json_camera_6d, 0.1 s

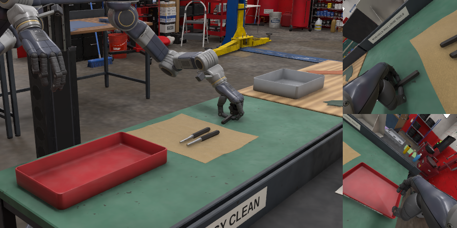R -304 -77 1089, -1 95 32, 72 23 -66, 40, tips 15 19 124, 23 74 125, 6 74 125, -10 40 66, -21 39 59. L 216 22 1585, -1 95 32, -86 -17 48, 6, tips 17 -31 107, 18 -59 108, 6 -44 74, -10 -40 66, -21 -39 59. Base. Camera 520, 1 -95 -32
{"right": {"position": [-0.304, -0.077, 1.089], "rotation": [0.698, -0.221, 0.681, 0.716, 0.230, -0.659], "gripper": 0.040, "thumb": [0.015, 0.019, 0.124], "index": [0.023, 0.074, 0.125], "middle": [0.006, 0.074, 0.125], "ring": [-0.010, 0.040, 0.066], "little": [-0.021, 0.039, 0.059]}, "left": {"position": [0.216, 0.022, 1.585], "rotation": [-0.507, 0.268, -0.819, -0.862, -0.171, 0.478], "gripper": 0.006, "thumb": [0.017, -0.031, 0.107], "index": [0.018, -0.059, 0.108], "middle": [0.006, -0.044, 0.074], "ring": [-0.010, -0.040, 0.066], "little": [-0.021, -0.039, 0.059]}, "base": [0.000, 0.000, 0.000]}

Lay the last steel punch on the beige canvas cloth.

{"right": {"position": [-0.304, -0.077, 1.089], "rotation": [0.698, -0.221, 0.682, 0.716, 0.229, -0.659], "gripper": 0.040, "thumb": [0.015, 0.019, 0.124], "index": [0.023, 0.074, 0.125], "middle": [0.006, 0.075, 0.125], "ring": [-0.010, 0.040, 0.066], "little": [-0.021, 0.039, 0.059]}, "left": {"position": [0.216, 0.022, 1.585], "rotation": [-0.507, 0.268, -0.819, -0.862, -0.171, 0.478], "gripper": 0.000, "thumb": [0.018, -0.035, 0.105], "index": [0.019, -0.054, 0.106], "middle": [0.006, -0.044, 0.072], "ring": [-0.010, -0.040, 0.064], "little": [-0.021, -0.039, 0.057]}, "base": [0.000, 0.000, 0.000]}
